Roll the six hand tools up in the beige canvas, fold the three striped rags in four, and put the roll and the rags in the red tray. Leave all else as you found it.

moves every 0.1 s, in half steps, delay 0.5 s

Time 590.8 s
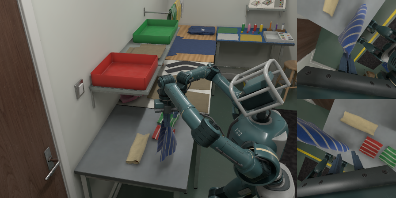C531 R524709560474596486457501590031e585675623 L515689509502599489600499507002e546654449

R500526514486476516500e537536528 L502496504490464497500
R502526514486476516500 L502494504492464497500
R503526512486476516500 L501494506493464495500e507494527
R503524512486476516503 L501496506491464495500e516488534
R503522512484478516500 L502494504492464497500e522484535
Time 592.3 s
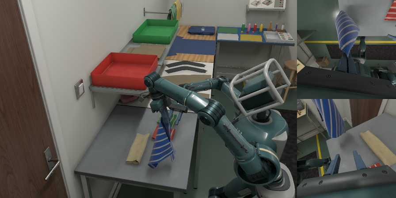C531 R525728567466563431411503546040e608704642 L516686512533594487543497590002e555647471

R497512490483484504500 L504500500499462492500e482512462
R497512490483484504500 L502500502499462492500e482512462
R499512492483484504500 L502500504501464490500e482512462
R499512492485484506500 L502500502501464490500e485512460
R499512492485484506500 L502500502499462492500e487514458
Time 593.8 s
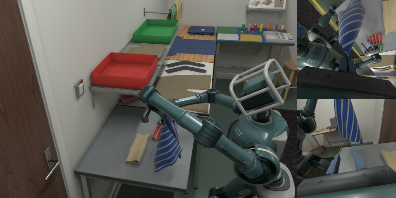C531 R523738560500522402400501500040e595724635 L519685514546583531445499583002e547653447

hold
hold
hold
hold
hold
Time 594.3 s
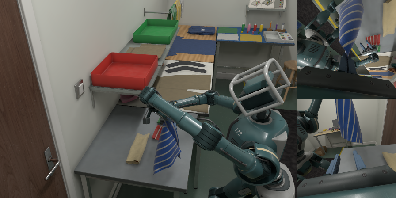C531 R523738559503519402400500497040e594726633 L519685514545583533441500580002e547654444

hold
hold
hold
hold
hold
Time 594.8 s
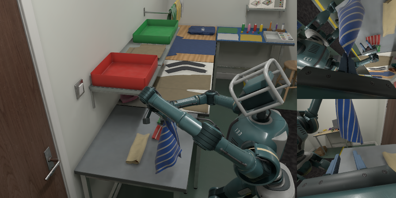C531 R523738559503519402400500497040e594725633 L519685514545583533441500580002e547654444

hold
hold
hold
hold
hold
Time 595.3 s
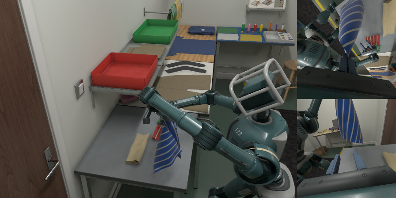C531 R523738559503519402400500497040e594725633 L519685514545583533441500580002e547654445

hold
hold
hold
hold
hold
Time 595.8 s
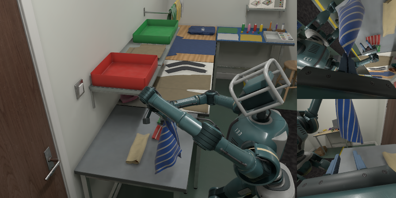C531 R523738559503519402400500497040e594725633 L519685514545583533441500580002e547654445

hold
hold
hold
hold
hold
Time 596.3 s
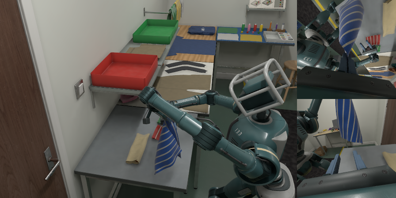C531 R523738559503519402400500497040e594725633 L519685514545583533441500580002e547654445

hold
hold
hold
hold
hold
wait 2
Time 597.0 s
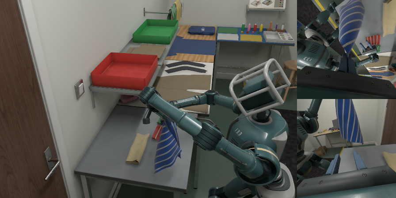C531 R523738559503519402400500497040e594725633 L519685514545583533441500580002e547654445

hold
R498500500500504502500 L494500499500496500500
R496500498500508500500 L488500501502492500500
R494500497500512500500 L481502504502488498500
R495498495500516500500 L477502503502486498500
R493498495500518500500 L473500505502484498500
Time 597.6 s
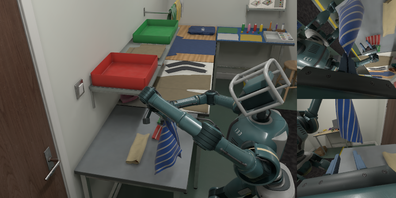C531 R523738559503519402400500497040e594725633 L519685514545583533441500580002e547654445

R491498495500520500500 L471500505504482498500
R491498493500520500500 L469502506504480496500
R491498493500520500500 L469502506504480496500
R491498495500520500500 L471500505502482498500e486516498
R493498495500522500500 L471500505502482498500
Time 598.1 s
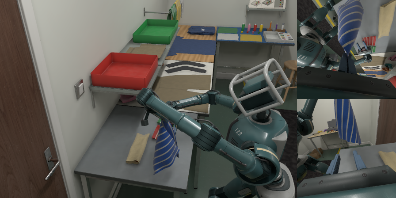C531 R522738558492519402400500508040e597725635 L514685515543582539433500575002e546655444

R493498495500522500500 L467500504504480496500
R493498495500520500500 L469500504504480496500
R491498495500520500500 L469502504504482498500
R491498495498520500500 L469502506504482498500
R492498497500520500500 L471500507504480498500
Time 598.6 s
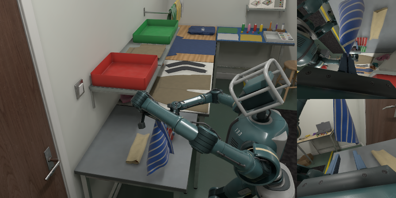C531 R519737557473519406404500527040e602725638 L506686516537579548421499562002e543658444

R492500497500522500500 L473500507504480498500
R493498495500522500500 L473500505504482498500
R491498495500520500500 L473502505504482498500
R490498497500520500500 L473504505506482499500
R492500497500520500500 L473502507506482499500
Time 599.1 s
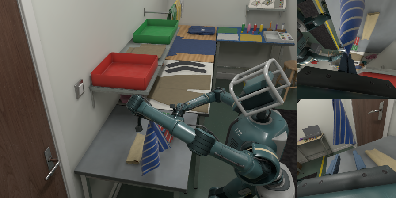C531 R517737555455519413411500546040e607724639 L497686518530576557412499547002e542660445

R493498495500520500500 L473502507504482498500e495510493
R493498495500522500500 L473502507504480498500e495510493
R492498497500522500500 L473502505506480499500e497506494
R494498499500520500500 L473502505506482501500
R494500499500518500500 L475500505504484500500
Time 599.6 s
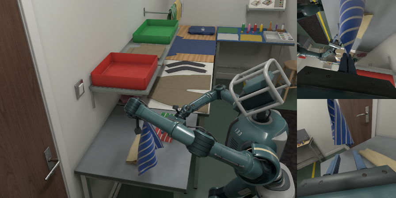C531 R514737554439519423422500563040e608719641 L490686519520573565405499531002e541661444

R494502499500518500500 L479500504504486498500
R494502499502514498500 L483500504502488498500
R496500500502508498500 L488502503502492500500
R498500500500504500500 L494500501
R500502500500502500500 L498500500500498500500
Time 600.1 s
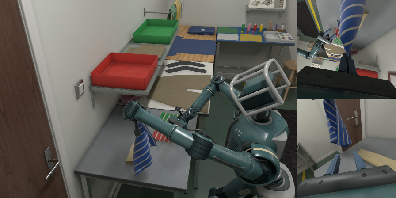C531 R512736553425518437436500577040e603703640 L483687521509570571401499514002e540663443

hold
hold
hold
hold
hold
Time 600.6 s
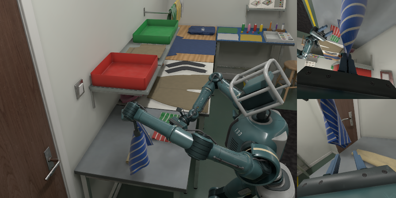C531 R511736553419519444443500582040e599697638 L480687522504568573400499506002e540664443

hold
hold
hold
hold
hold
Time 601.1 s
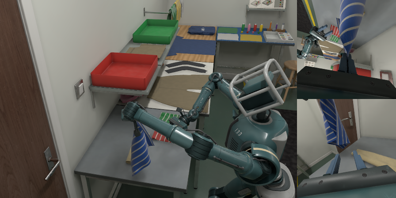C531 R511736553419519444443500582040e599697638 L479687522504568573400499506002e540664443

hold
hold
hold
hold
hold
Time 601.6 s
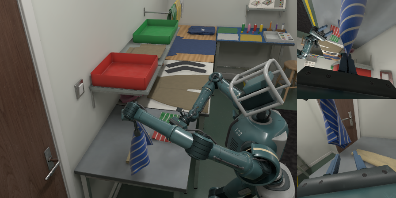C531 R511736553419519444443500582040e599697638 L479687522504568573400499506002e540664443

hold
hold
hold
hold
hold
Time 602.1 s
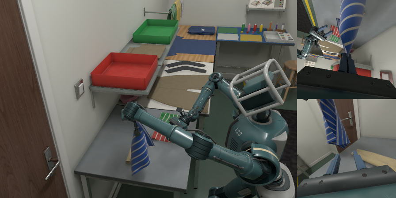C531 R511736553419519444443500582040e599697638 L479687522504568573400499506002e540664443

hold
hold
hold
hold
hold
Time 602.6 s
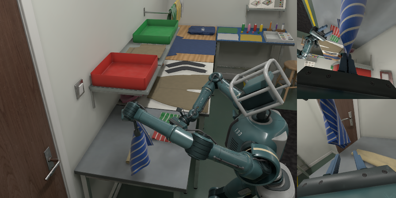C531 R511736553419519444443500582040e599697638 L479687522504568573400499506002e540664443

hold
hold
hold
hold
hold
hold
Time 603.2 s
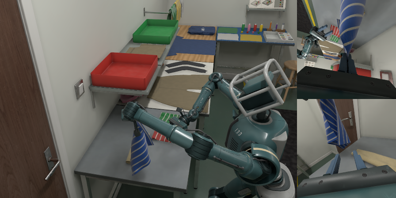C531 R511736553419519444443500582040e599697638 L479687522504568573400499506002e540664443

hold
hold
hold
hold
hold
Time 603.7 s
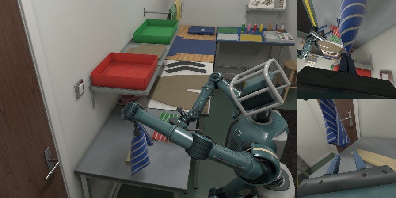C531 R511736553419519444443500582040e599697638 L479687522504568573400499506002e540664443

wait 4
R501498494500504500500
R499496488500508498500
R498496482500514498500
R499496478500520496500
R499496474502522496500
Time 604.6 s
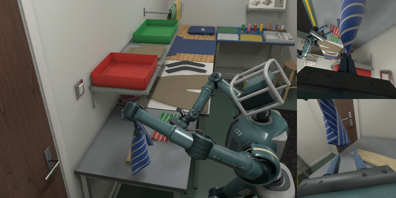C531 R511736553419519444443500582040e599697638 L479687522504568573400499506002e540664443

R497496471502524496500
R499496472502524496500
R499496472503524494500
R497494471503526494500
R495494473502526496500
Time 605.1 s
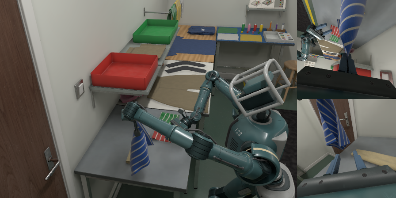C531 R511735549413521455454501589040e592691634 L479687522504568573400499506002e540664443

R491496477500524496500
R486496480500524496500
R484496480501526494500
R484496482501524494500
R486496484501522494500
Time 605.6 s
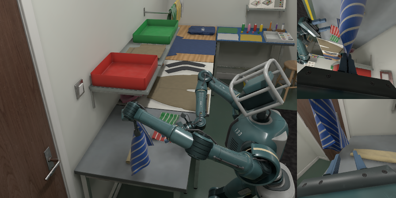C531 R510733541406526476476500597040e577684620 L480687522504568573400499506002e540664443

R487496486500520496497
R489498489500514498500
R493498493500510498500
R496500498
R498500498
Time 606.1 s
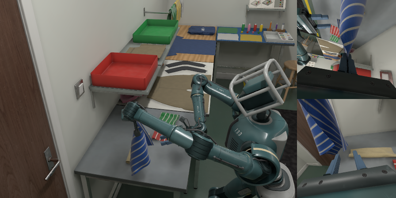C531 R507732535405530499499500600040e566683604 L479687522504568573400499506002e540664443

hold
hold
hold
hold
R496500502
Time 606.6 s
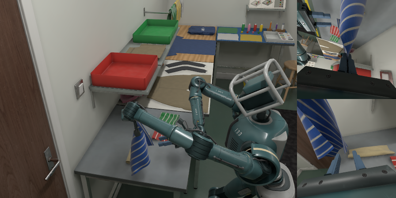C531 R505732533406532509509500600037e562683596 L480687522504568573400499506002e540664443

R490502501500500500497
R484506500
R480506500
R476506499
R476508501500502500496
R474510501
R472508499
R474508499
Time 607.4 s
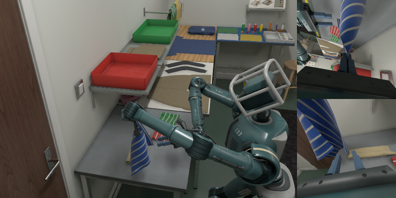C531 R502732533406532508509500600034e562683596 L479687522504568573400499506002e540664443

R480508500
R486504500
R490502499500500500497
hold
R498500500
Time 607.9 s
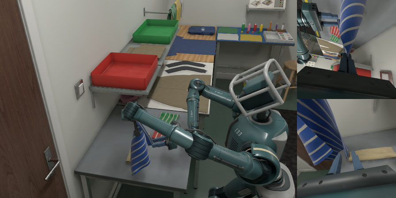C531 R495734533406532509510500600030e560686595 L479687522504568573400499506002e540664443

hold
hold
hold
hold
R500500500498500500473
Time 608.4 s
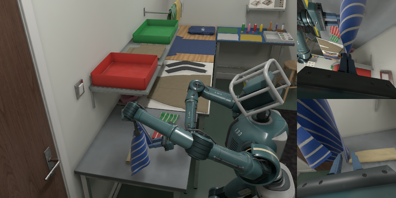C531 R492736533406532509510500600027e560687594 L479687522504568573400499506002e540664443

hold
hold
hold
hold
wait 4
R502498504500494500500 L502500498
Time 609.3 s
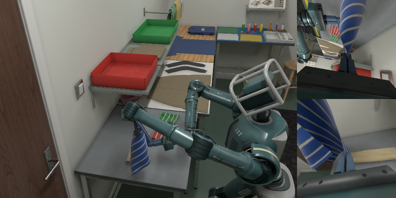C531 R491736533406533509510501600002e560687594 L479687522504568573400499506002e540664443

R503494506500488500500 L504502496502500500500
R507490511500480502500 L508502497
R509490513500474502500 L510504497502502498500
R510488517500470502500 L511504495504502498500
R512486518500468502500 L511506493504502498500
R512484518500466502500 L511504493504502500500
R514486518500466502500 L513504495504502500500
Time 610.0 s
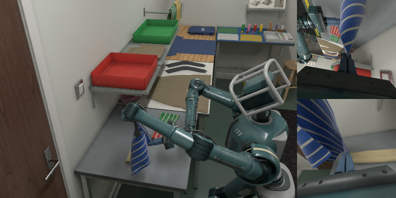C531 R492735534405532503504501600002e561686597 L480687521504568574400499506002e540664441

R514486518500466502500 L513504493504502498500
R514484516500466502500 L513504491504502498500
R514484518500468502500 L511504493
R514484520498466502500 L513506493502502500500
R516484518500466500500 L515506494504504498500
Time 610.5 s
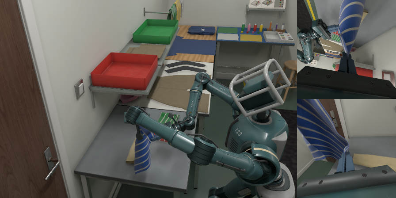C531 R495731539408530476475500597002e571684614 L483688520506565576400500508002e541664437

R518484516502466500500 L517508492
R521484512504468498500 L521510490504502498500
R525482511504466496500 L525510489506502501500
R527480511507466495500 L530510487506502499500
R529480511507468493500 L532512488504502498500
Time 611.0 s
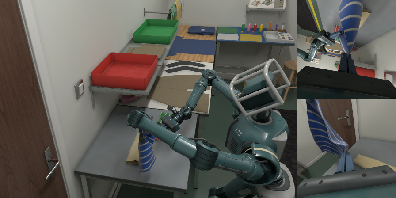C531 R499727544420529448446500584002e585686628 L487690518508563578401500510002e542665432

R529480511507468493500 L532512488504504498500
R529480511509466495500 L532512488506504499500
R529482511509468495500 L529512489
R529482511507468495500 L531512490504502500500
R531480514509470493500 L534512488506504499500
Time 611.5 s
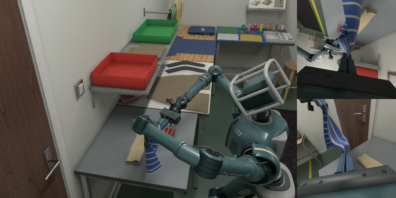C531 R506722548440533427422498563002e594682632 L494692515510558580401501512002e545667424

R531480512513472493500 L534510488506504499500
R536482506519480494500 L535510490506502499500
R538484502525488493500e513466489 L539510490506502499500
R540486501531492492500e515466490 L541510491504504498500
R538486502531494492500e516466488 L537510492504504498500
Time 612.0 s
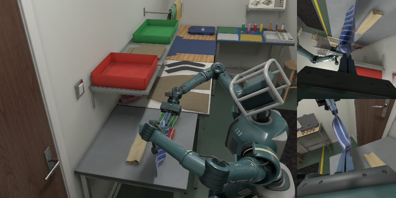C531 R514716551466542416407499537002e597677632 L503696512513555583401500515002e548670415

R522492503519498496500e511478491 L523508495
R508498501506500499500e502494496
L500500500500500500500
hold
hold
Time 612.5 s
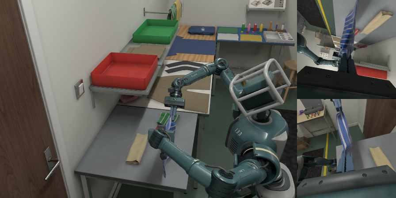C531 R524712553481562424403499524002e600669629 L513699510516550585402500518002e553674407

R516492500512498497500e505486493 L517504496502500500500
R534486502527496493500e510472487 L535510494504502498500
R542482501533494492500e510468483 L544510489506504499500
R540484503533496494500e510470481 L541510491506504499500
R538488504533498494500e511468477 L539510492506502499500
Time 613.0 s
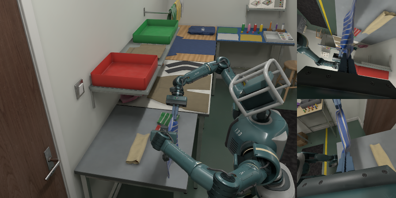C531 R526711553482566427403499524002e601667628 L515699509516549586402500519002e554676404

R536488502533498496500e509468477 L537508492504502498500
R534490500532498498500e505472478 L533506492504502498500
R532494502532500498500e502476480 L531506494504502498500
R530494501534502500500e501478478 L531504494504502498500
R530494499534500500500 L531504494504502498500
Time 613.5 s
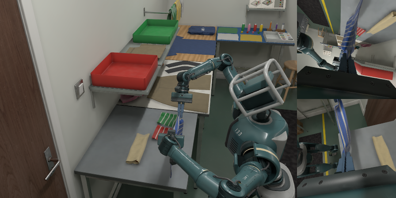C531 R535707554488583446402499521002e604660625 L524702507519545587402500521002e558679399

R532494500532500500500e501472470 L531504494504502500500
R532496500530502501500e501478476 L533506494504502500500
R543504497524502501500e506482483 L541512491504500498500
R551514492518500500500e507492495 L550520488
R550532490e501508508 L550536488
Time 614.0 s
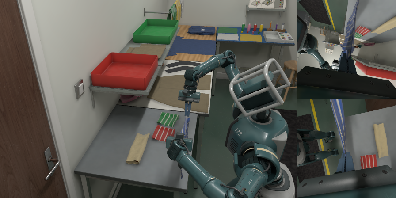C531 R544705554489596475402494520002e605653619 L533703505520541589402501522002e563684394

R541552493e498514514 L541552491500502500500e522548480
R525570497 L525570495
R510580499 L508582497
R502586500 L500588498
R500586502e470510495 L500588498
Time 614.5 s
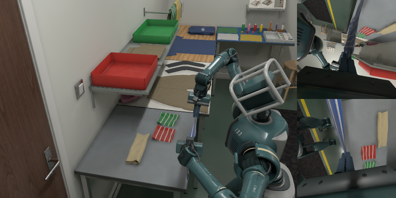C531 R555707552488599498403489519002e606647613 L545707503521537590403500522002e569691388

R502586500e467508488 L500588498e492522503
R502584500e461512487 L500588498
R500578502e461514487 L498582498
R500570502e463514486 L498570498
R500554502e469512486 L500556498
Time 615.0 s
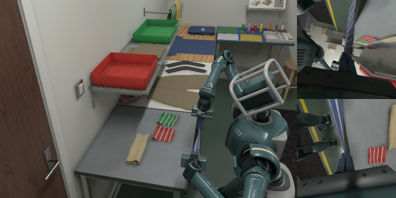C531 R560727552489599498402490520002e602651616 L549728502522536591403500523002e572700386

R500538500e479508490 L500538498
R500520500e489504493 L500520500498500502500
Re496500498
hold
L500500498
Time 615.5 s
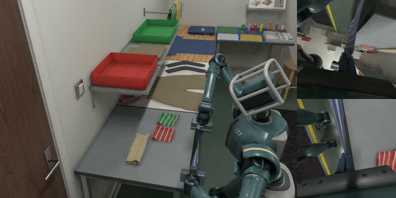C531 R560749552489599498402490519002e592655612 L550749502522536591403500523002e568704387

hold
hold
R500500502
hold
hold
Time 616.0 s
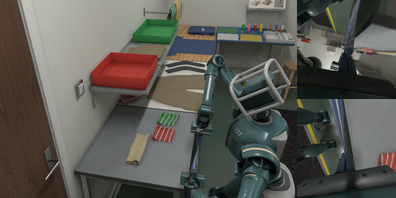C531 R560752552489599498403489520002e589656611 L550753502521537590403500523002e566705388

hold
hold
hold
hold
hold
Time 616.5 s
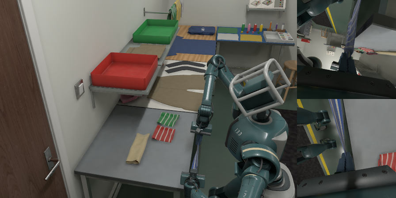C531 R560752552489599498403489520002e589656611 L550753502521537590403500523002e566705388

hold
hold
hold
hold
R498506500500500498500 L498508500502500498500
